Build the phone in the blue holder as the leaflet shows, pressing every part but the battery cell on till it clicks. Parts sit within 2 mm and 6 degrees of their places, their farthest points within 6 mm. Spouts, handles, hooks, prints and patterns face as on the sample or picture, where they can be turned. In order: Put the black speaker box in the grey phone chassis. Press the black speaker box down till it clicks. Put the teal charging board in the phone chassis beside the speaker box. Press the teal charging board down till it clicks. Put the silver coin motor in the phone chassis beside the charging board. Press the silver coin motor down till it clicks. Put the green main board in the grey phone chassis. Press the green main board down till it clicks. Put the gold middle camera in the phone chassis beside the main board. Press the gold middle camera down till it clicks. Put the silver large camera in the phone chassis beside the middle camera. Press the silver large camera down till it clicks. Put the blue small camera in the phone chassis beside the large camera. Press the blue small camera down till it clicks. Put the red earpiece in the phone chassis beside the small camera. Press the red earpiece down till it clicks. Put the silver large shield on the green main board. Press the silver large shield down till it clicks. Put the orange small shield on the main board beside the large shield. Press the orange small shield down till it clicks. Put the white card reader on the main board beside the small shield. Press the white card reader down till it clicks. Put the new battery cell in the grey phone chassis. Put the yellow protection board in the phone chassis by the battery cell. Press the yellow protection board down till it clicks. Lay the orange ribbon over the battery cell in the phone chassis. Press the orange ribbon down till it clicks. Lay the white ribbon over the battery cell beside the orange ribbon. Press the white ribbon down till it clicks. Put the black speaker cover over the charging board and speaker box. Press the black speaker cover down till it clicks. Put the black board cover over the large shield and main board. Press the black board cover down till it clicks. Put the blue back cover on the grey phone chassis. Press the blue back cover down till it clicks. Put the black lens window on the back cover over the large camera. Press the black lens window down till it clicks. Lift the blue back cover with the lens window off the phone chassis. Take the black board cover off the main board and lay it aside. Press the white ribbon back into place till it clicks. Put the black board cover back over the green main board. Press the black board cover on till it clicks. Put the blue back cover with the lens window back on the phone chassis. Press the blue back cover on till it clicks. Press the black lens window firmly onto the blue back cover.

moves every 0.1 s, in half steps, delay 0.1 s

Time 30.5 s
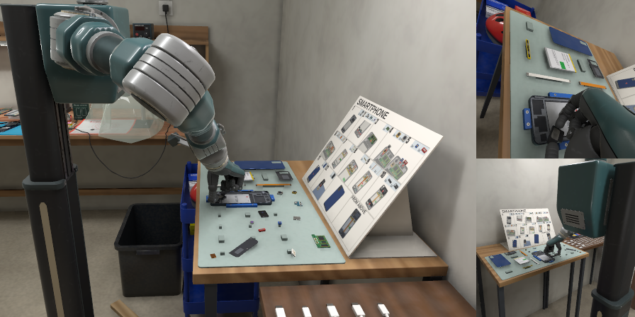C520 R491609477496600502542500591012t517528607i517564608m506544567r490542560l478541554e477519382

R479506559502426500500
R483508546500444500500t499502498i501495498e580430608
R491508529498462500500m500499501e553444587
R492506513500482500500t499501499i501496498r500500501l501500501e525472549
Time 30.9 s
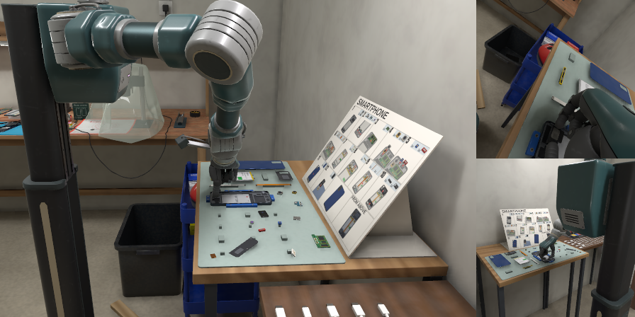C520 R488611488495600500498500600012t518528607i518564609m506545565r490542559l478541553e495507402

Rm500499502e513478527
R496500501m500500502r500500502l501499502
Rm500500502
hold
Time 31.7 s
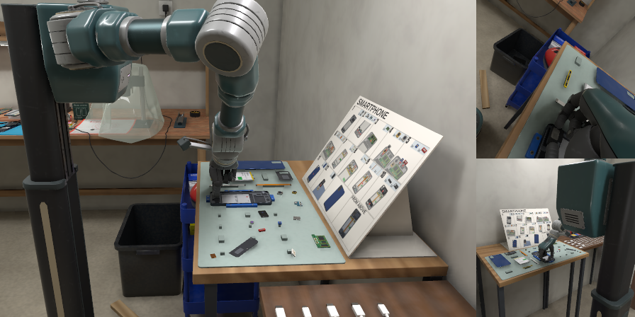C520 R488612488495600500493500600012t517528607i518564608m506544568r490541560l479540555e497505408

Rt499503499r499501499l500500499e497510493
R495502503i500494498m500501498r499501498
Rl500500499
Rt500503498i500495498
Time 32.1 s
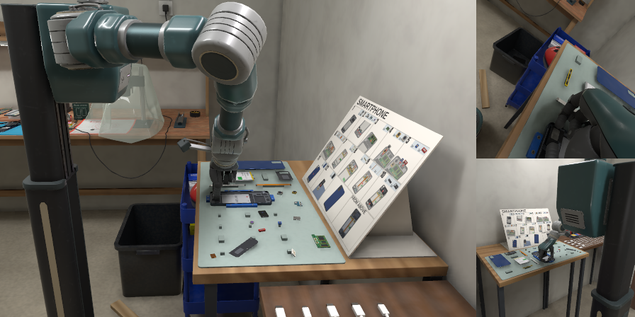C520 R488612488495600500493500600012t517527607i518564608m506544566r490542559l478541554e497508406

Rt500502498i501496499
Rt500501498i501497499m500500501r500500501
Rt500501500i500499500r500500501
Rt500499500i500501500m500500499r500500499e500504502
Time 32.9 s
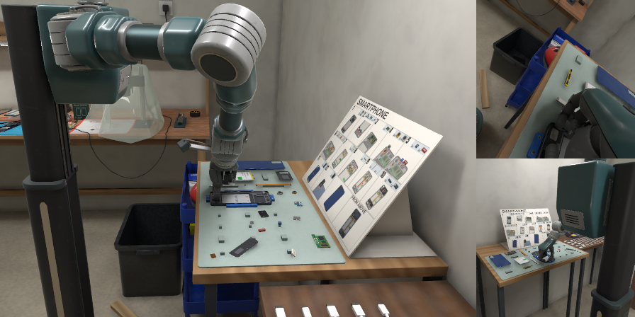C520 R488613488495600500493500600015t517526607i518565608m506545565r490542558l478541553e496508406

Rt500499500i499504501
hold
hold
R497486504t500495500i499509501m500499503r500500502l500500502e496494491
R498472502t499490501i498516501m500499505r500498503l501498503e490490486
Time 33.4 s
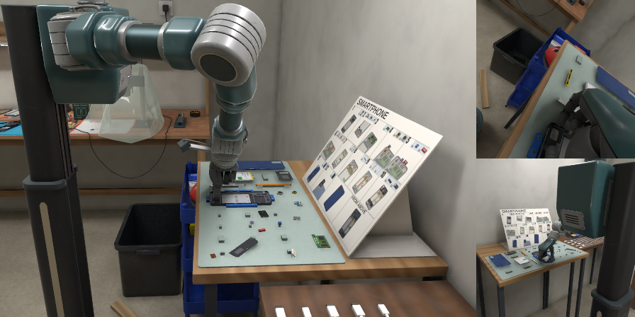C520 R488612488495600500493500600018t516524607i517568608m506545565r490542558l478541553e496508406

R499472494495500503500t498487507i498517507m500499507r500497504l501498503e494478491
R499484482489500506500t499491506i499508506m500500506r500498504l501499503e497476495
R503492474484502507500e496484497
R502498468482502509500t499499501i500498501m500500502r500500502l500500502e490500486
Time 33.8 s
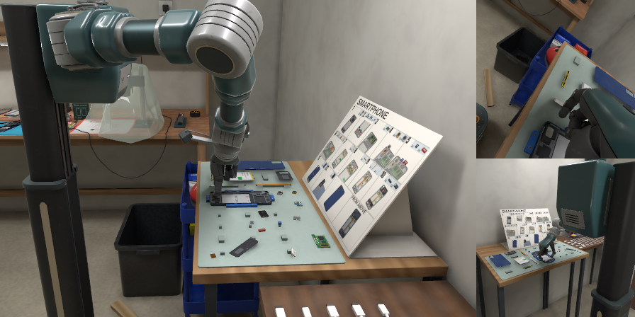C520 R488608486493600495493505600039t515511613i515585614m506543573r490539563l479539557e495505404

R501500472484500507500t500500501r500500502l500500502e489508482
R500500478487500506500e491510484
Rr500501501
Rr500501501
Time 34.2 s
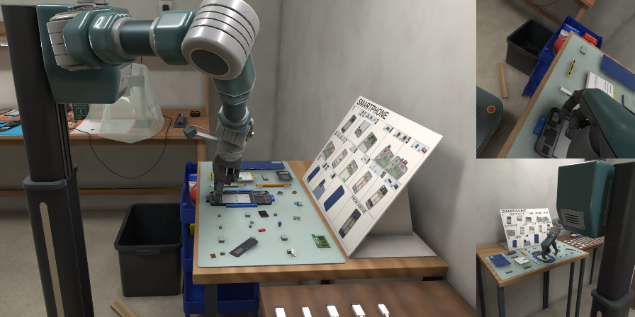C520 R489608480488598485494514599039t515510614i515584615m506543574r490539565l479539559e493505401

hold
Rt500500499
hold
R498502502
R496506501500502500500e496512491
R496514501e494526489
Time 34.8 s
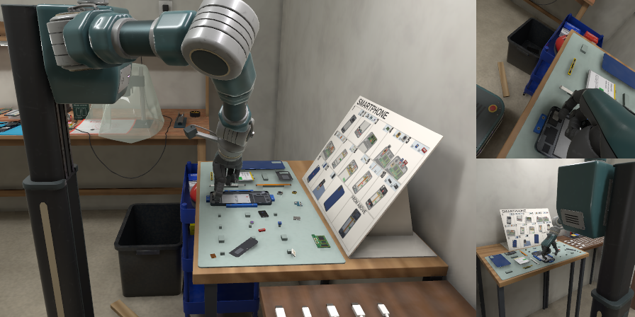C520 R489608480488598485494515599038t515511614i515584615m506543574r490540566l479539559e493505401

R496518501e496528491
R498522502498500502500e500526498
R498526500494500501500
R498528498492500501500
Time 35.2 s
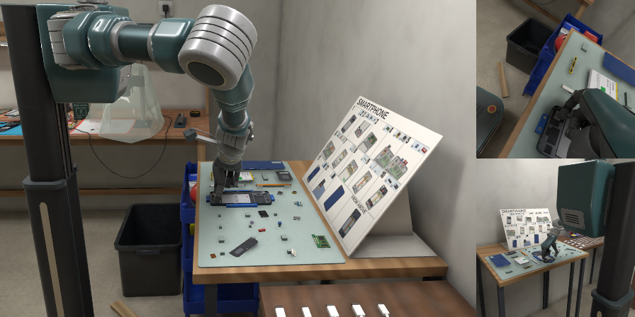C520 R489610480487598486494514599037t515511614i515582613m506543574r490540566l479539559e493510400

Ri500504503e502516502
R498522491i499505505
Ri498507506
Ri498508506
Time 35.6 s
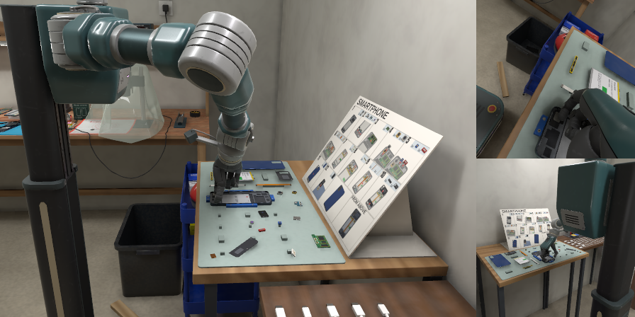C520 R489611481487598485495514599036t515510614i516579611m506543574r490540566l479539559e493512400

R496516491t500503496i499501498
R496498491t501509493i500494497e494506491
R499476492t502512494i501490497e482510474
R514466499496500497500t501510496i501490498e479512470
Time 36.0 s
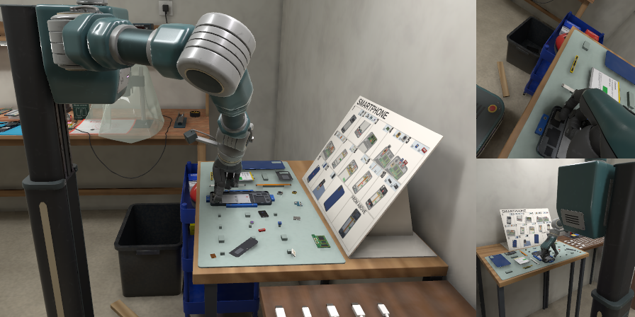C520 R488611480487598484494516599032t516514610i516579610m506543574r490540566l479539559e492513399

R532476502500502498500t501503498i501497498
R565492502505502497500t501509497i502492496m500500498r500500498l500500498
R595498501509504496500t500499500i500499500m500500501r500500501l500500501
R612500500509504496500t500500501m500500501r500500501l500500501
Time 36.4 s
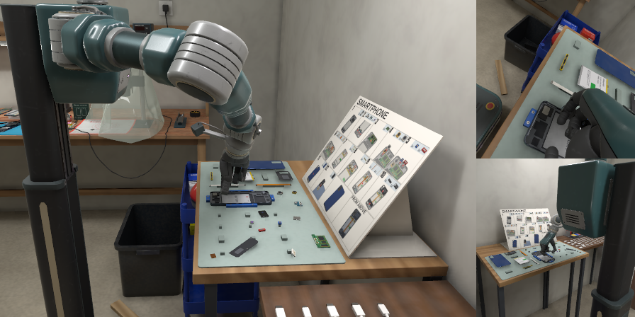C520 R496606479488598484496515599018t517524606i517569607m506543574r490540566l478539559e489515395

R616498499511504494500t500501500i500498500m500500501r500500501l501500500
R616498501511504494500t500500501i500501500l501500500e511524518
R616500501511506494500
R616504501509506494500
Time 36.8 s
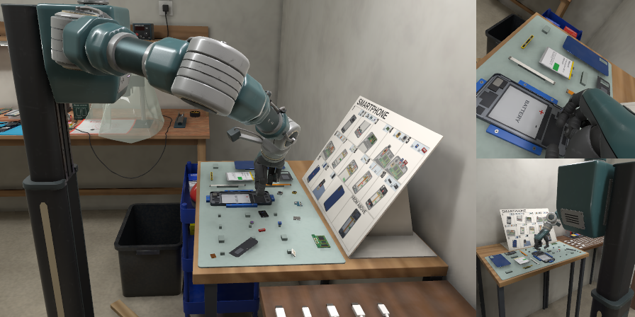C520 R519606479490599492499508600014t517526606i518566607m506543574r490540566l479539559e490520397

R606512499509504494500
R581524501507504493500
R553532500505502495500e510534532
R524524500e505518519
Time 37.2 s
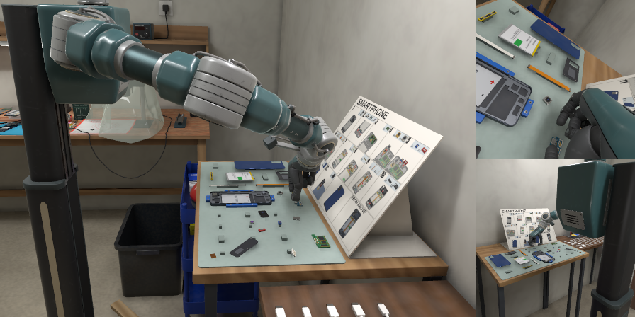C520 R541609479494600499502501600017t517525607i517568607m506543574r490540566l479539559e493527404

R506510501e502508509
Re502502502
hold
hold
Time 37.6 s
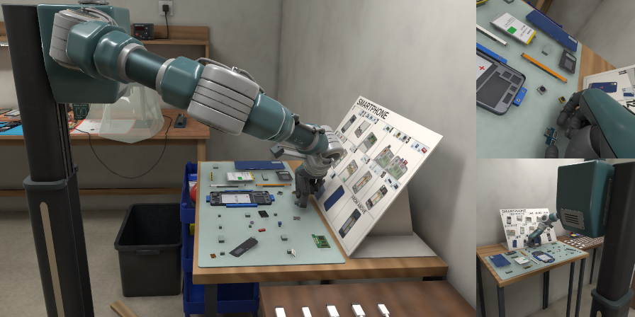C520 R544612479495600500502500600017t517525607i517568607m506543574r490540566l479539559e494530406

R498504502500502500500
R498510502
R498512502
R498508502
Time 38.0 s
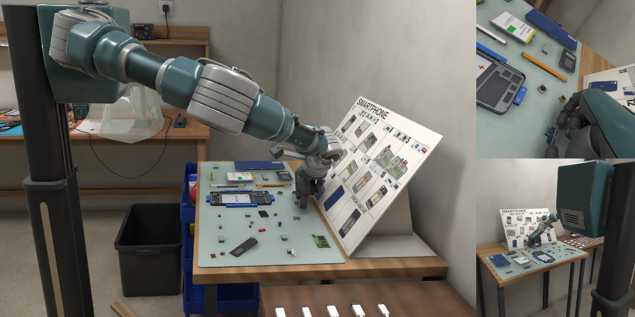C520 R544613479495600500503500600017t517525607i517568607m506543574r490540566l479539559e494530406

R498504502
R498502502
hold
Rt500500499
hold
Rt500505500i500496501
hold
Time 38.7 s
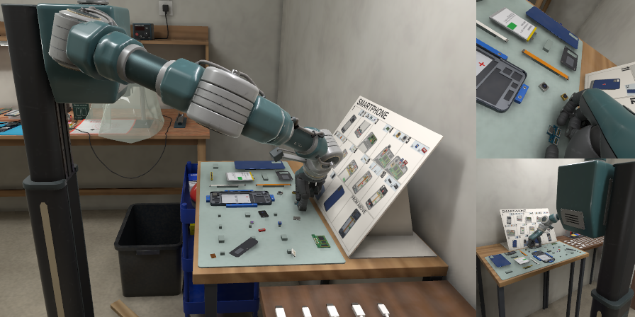C520 R544615479495600500503500600017t517525606i517568607m506543574r490540566l479539559e494531407

Ri500495500
hold
Rt500502500i500498500
Rt500498499
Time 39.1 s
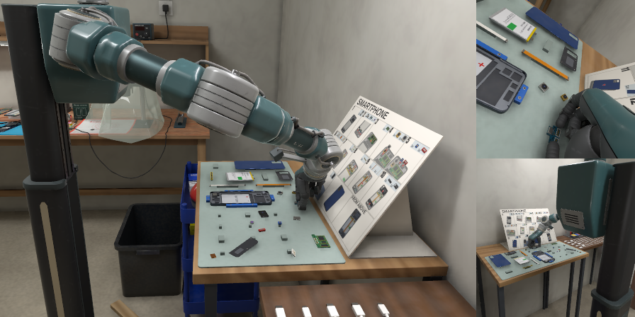C520 R544614479495600500503500600010t517529606i518565608m506543574r490540566l479539559e494531407

Rt500500499i500496499m500500498r500500498l500501498
Ri501496498m500500497r500500497l500500497
R498496502t501503499i501496498m500500497r500500497
R498490502i501496499m500500497r500500497l501500498
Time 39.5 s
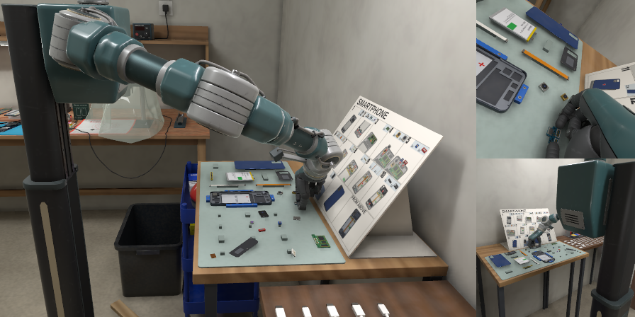C520 R544614479495600500503500600011t517528606i518563607m506543572r490540564l479539557e494531407

R489480502m500500497r500500497l501501498
R473472503m500500497r500500497l501501498
R446474504500498500500i500495498m500500497r500500497l500500498
R416486505500494500500e479480460
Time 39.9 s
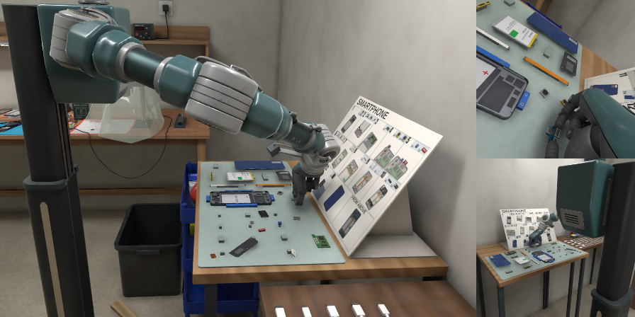C520 R541611479495600500503500600010t518529606i518564608m506543568r490540561l479540555e493529404

R393496505500492500500t499503499m500500497r500501498l500501498e475480457
R383498505500492500500e475478459
R381498507500494500500e476480463
R381498507500494502500i501495498m500501499r500501499e479482470
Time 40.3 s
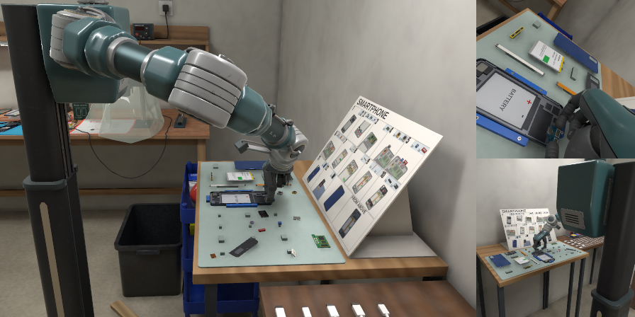C520 R520610480495600500498500600010t518529607i518564608m506543565r490541558l479541553e489524396

R383500507500494502500e482482474
R385502507500492500500e486484479
R401506506500494500500
R426508505500496502500
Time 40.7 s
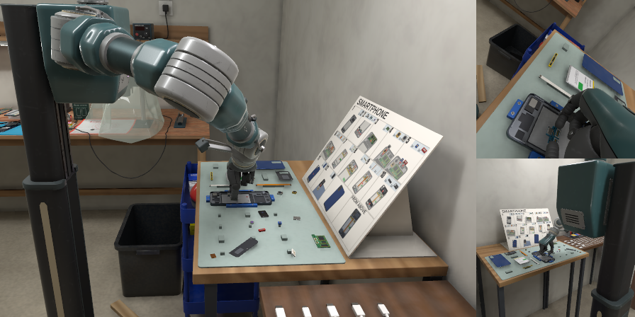C520 R497610481495600500493500600010t518529607i518564608m506544564r490542558l479541552e485520391

R457508502500498502500
hold
hold
hold
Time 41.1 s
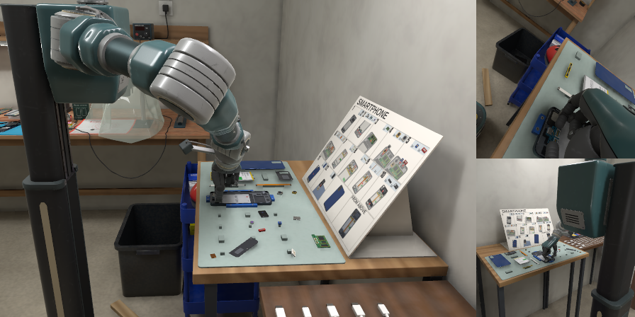C520 R490611481495600500492500600010t518529607i518564608m506544564r490542558l479541552e484520390

R497500504
hold
hold
R498504502500502500500
R496506501500504498500
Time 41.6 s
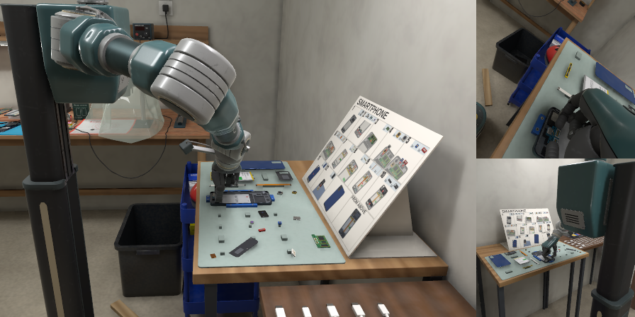C520 R490611481494600500492500600010t518529607i518564608m506544564r490542558l479541552e484520390

R496508501
R495506503
R497504504
hold
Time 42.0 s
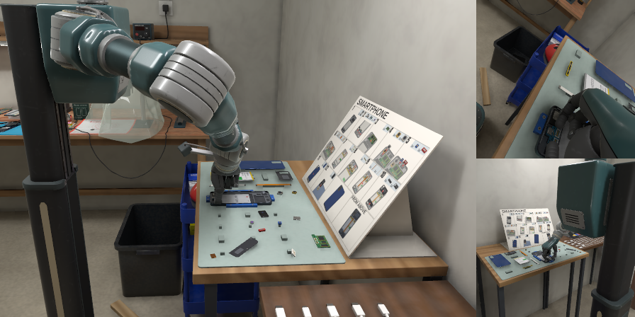C520 R489613481495600500494500600010t518529607i518564608m506544564r490542558l479541552e484521390

hold
Rt500502499i501498499
Rt501500500i500499500
Rt500499500i500501500
R498500502t499498500i499502500
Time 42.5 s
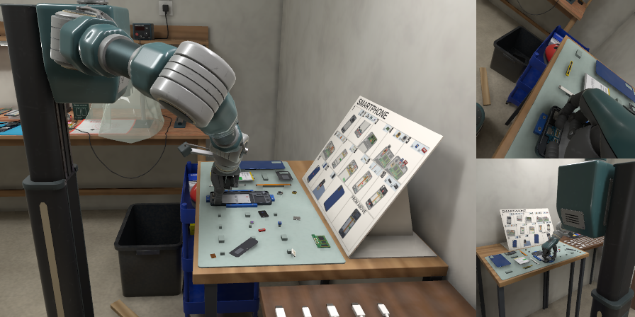C520 R489613481495600500494500600011t518529607i518563608m506544564r490542558l479541552e484521390

Rt499497500i499503500
Ri500503500
Rt500498500i500503500
Rt500498500
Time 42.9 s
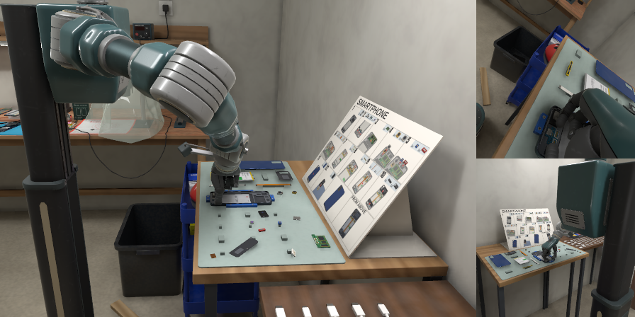C520 R489613481495600500494500600014t517526607i517566608m506544564r490542558l479541552e484521390

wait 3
Rt500499501
hold
R496502501
hold
hold
R496486501t499493500i499506500m500499504r500500502l500499502
R496470499498502502500t497486502i498511501m500500506
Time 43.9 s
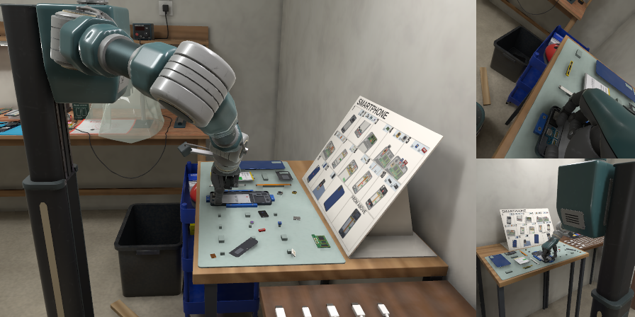C520 R489613481495600500494500600016t517525607i517568608m506544564r490542558l479541552e484521390

R497470493495502503500t498484506i498514507m500500506r500499506l500499505
R499480486491500504500t499491507m500500506l500499504
R496492475484500507500r500499505l500499504e502476498
R498496469482500509500t500501502m500500503l500500502
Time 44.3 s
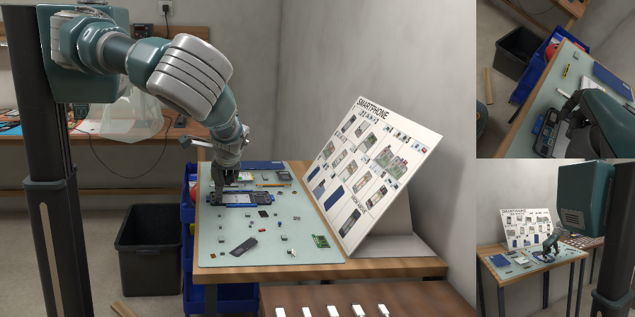C520 R489608479493600497495503600039t515510612i515582614m506544571r490541563l479539557e483518388

R497500471484502509500t500501500l500500502
R498500477487502506500
R498500489493500503500
hold
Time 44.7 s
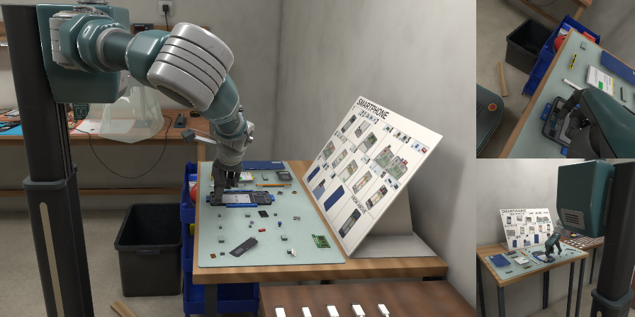C520 R489608473488598486495513599038t515510614i515583615m506544574r490540566l478539560e484515388

R498500502
R498500502498500500500
hold
hold
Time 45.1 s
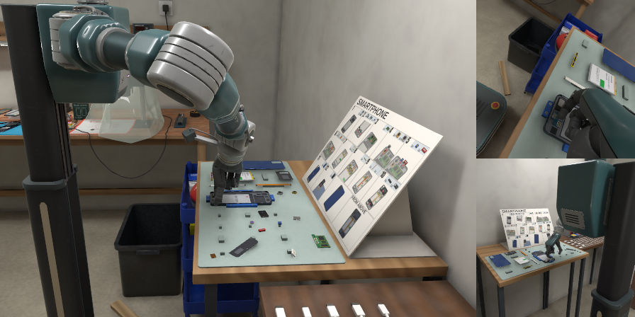C520 R489608472487598485495514599038t515510614i515583615m506544574r490540566l478539560e484515388

hold
R498504502500502500500
R498510502
R498518502500502500500
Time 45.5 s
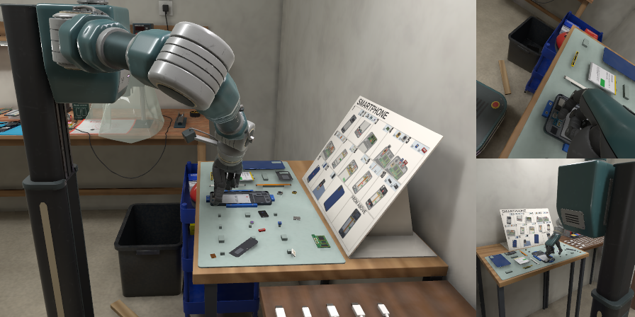C520 R489608472487598485495515599038t515510614i515583615m506544574r490540566l478539560e484515389

R500522502
R498524502496500499500
R498528500492500501500i499503502e506520509
Re505516507
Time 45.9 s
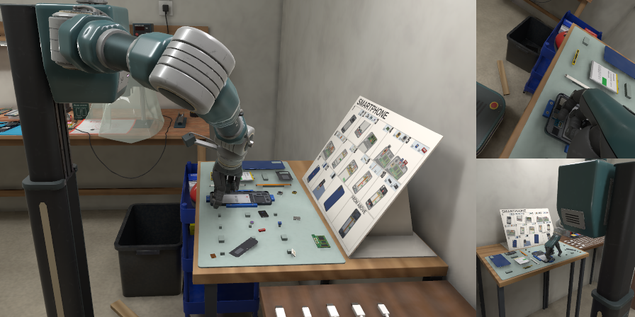C520 R489611473487598485496514599037t515510614i516579612m506544574r490540566l478539560e484517389

Ri498507504
R498522491i497509505
Ri497511506
Ri496512506
R498508491t501506493i499499498
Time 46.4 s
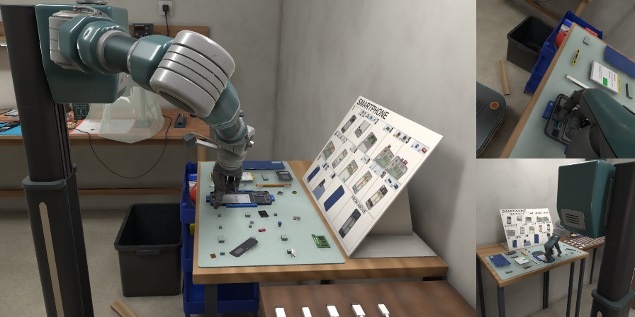C520 R489611474487598485496514599036t515510614i516577611m506544574r490540566l478539560e485518390

R498484489t502512493i501493497
R506474487494494499500t501512494i501491496
R515470484501482496500t501510498i501492498
R529484473505464497500t501509499i501494499
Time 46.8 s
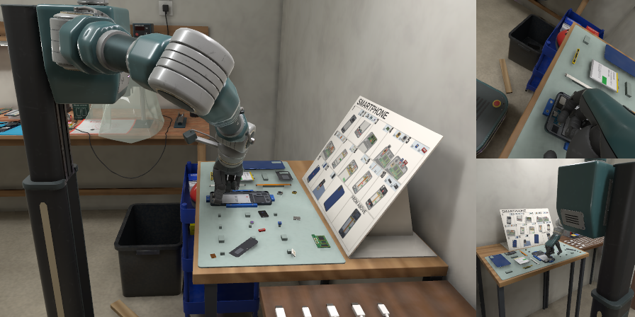C520 R489608472487598483495516599023t516520607i517572609m506544574r490540566l478539560e484516388

R546494458511448498500i501494499e477532482
R558498448514438499500t501505500i501495500e477546483
R565504437518430499500t500501500i500498500e490542498
R569508435520422502500t500503498i501492497m500500498r500500499l501500498e515524519
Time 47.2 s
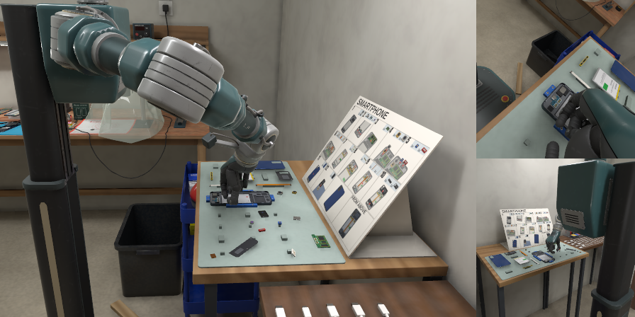C520 R498606464493599486464510593010t517529607i518565608m506544574r490540566l478539560e480521385

R558520448518434503500t500499500i500498500m500500501r500500501l501500500
R541528465512454502500t500501499i500497499m500500501r499500500
R519524483506476501500t501510496i502491496m500500499r499500498l500500499
R505510495t500501500i500499500m499500500r499500500l499500500
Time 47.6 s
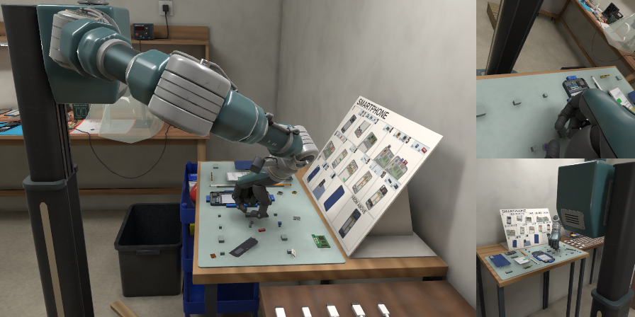C520 R510610453495600496428499569007t518530606i518561607m506543574r490540566l479539559e483526390

Ri499503502m500500501r500500501l500500501
Rm500500501l500500501
Ri499504501
hold
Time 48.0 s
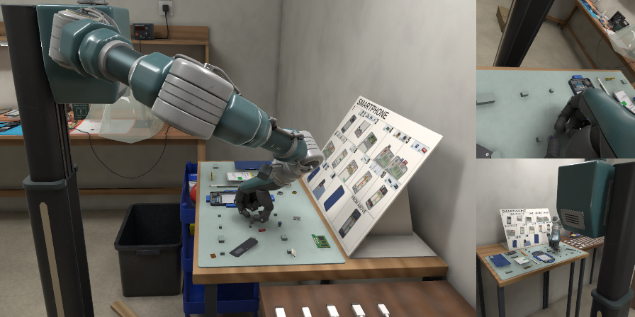C520 R511611452495600497425498566005t518532606i518561608m506544574r490540566l478539560e484527391

hold
R500498502
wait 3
R500506500498498500500
R500512500
